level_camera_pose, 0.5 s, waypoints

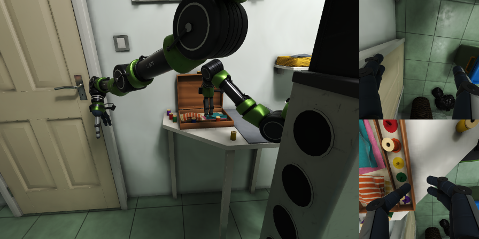R 132 314 834, -1 100 1, 6 1 -100, 30, tips 0 -24 146, 12 22 146, -12 23 147. L -423 382 816, 0 100 0, 7 0 -100, 126, tips 0 75 145, 12 -74 147, -12 -74 147. Base. Camera 1200, -1 39 92, 100 4 0
R533578459499600501506501400030t500500500i500500500m500500500 L394596454500600500507500400126t500500500i500500500m500500500 B500500500

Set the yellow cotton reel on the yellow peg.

R560582434500600500506500400030m500499500
